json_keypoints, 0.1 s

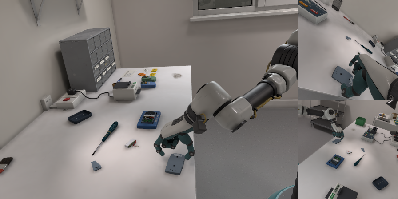R 617 -324 788, 0 0 -100, 57 -82 0, 41, tips 15 8 117, 15 85 118, 6 44 75, -10 40 66, -21 39 60. Camera 973 99 1249, -50 -75 -43, -80 59 -9
{"arm": {"points": [617.5, -323.2, 908.2, 600.0, -298.4, 788.1, 634.9, -348.6, 788.2], "thumb": [15.1, 8.4, 117.1], "index": [15.2, 85.2, 118.2], "middle": [6.0, 43.8, 74.6], "ring": [-9.7, 40.1, 66.2], "little": [-21.4, 39.1, 59.8]}}

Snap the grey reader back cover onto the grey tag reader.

{"arm": {"points": [617.0, -323.8, 892.2, 599.5, -299.1, 772.1, 634.4, -349.2, 772.3], "thumb": [15.1, 8.7, 117.2], "index": [14.4, 85.1, 117.9], "middle": [5.8, 43.3, 75.1], "ring": [-9.8, 40.3, 66.5], "little": [-21.3, 39.5, 60.7]}}
